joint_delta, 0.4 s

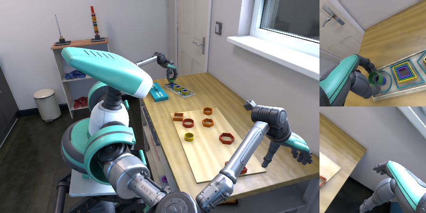R joints 120 70 -79 98 -99 80 -152, 591 -349 194, 0 0 -100, 100 -1 0, 96, tips 15 -12 123, 21 106 124, 4 106 125, -13 107 122, -28 104 102. L joints 115 79 -94 54 87 -58 5, 558 703 62, 0 -1 -100, -87 -49 1, 36, tips 15 -20 124, 24 -71 126, 6 -71 125, -10 -40 64, -22 -39 58. Torso joints 130. Base. Camera 115 -746 696, 20 84 -50, 97 -25 -5

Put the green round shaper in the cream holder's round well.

L480507502500530525497496t500498500i500501500m500502500r500500500l500500500 B500500500
